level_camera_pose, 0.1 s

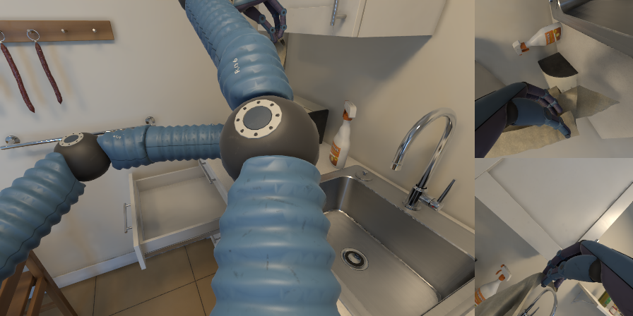R 106 38 734, 65 74 16, 72 -67 19, 1, tips 15 34 144, 23 50 142, 6 50 142, -10 45 137. L 78 342 700, -57 42 71, -78 0 -63, 30, tips 15 -18 144, 23 -63 142, 6 -64 142, -10 -64 137. Camera 1457, 0 51 86, 100 0 0
R527509433565574516572433519001t500500500i500500500m500500500r500500500 L519586425443542571422500437030t500500500i500500500m500500500r500500500

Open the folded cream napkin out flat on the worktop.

R527509433565574516572433519000t501512499i499495497m500496498 L517586427443542571422500437030i500499500
